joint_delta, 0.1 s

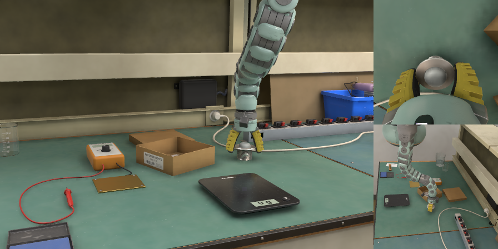R joints -67 -3 -9 21 -18 -26 2, 271 202 32, 0 -1 -100, -92 39 0, 63. Torso joints 830. Camera -346 -891 373, 35 91 -21, 93 -36 1

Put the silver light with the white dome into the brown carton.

R496498499505499495497490
